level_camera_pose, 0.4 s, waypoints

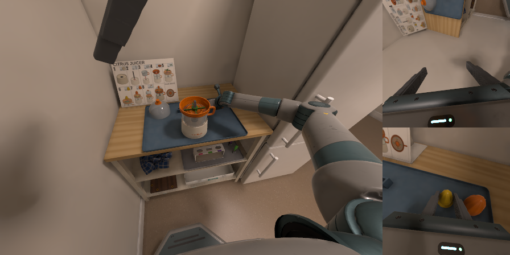R 122 538 754, -26 64 72, 94 0 34, 43. L -137 17 253, -69 68 24, 26 54 -80, 128. Base. Head -12 45. Camera 568, 0 71 70, 100 0 0
R531634439474564572594500534043 L466504313431568524526554420128 B500500500 E500500

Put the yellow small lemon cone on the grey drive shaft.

R530616438474565572594500534033
